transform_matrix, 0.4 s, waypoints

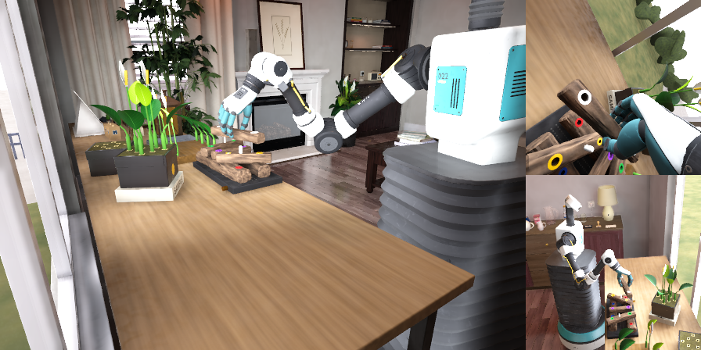R 530 -375 186, 9 -33 -94, 87 48 -9, 33, tips 15 23 124, 21 70 125, 4 70 125, -12 66 122, -28 66 110. Base. Camera 719 626 383, -25 -91 -32, -96 27 -2
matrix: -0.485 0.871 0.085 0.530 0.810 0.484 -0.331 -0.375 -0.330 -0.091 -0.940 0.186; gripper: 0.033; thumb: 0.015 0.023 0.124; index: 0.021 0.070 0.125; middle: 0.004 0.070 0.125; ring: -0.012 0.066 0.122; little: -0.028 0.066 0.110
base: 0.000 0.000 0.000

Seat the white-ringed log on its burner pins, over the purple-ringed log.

matrix: -0.207 0.977 0.051 0.526 0.914 0.211 -0.346 -0.489 -0.349 -0.025 -0.937 0.176; gripper: 0.018; thumb: 0.016 0.044 0.118; index: 0.020 0.057 0.122; middle: 0.004 0.063 0.123; ring: -0.012 0.062 0.121; little: -0.028 0.066 0.109
base: 0.000 0.000 -0.001
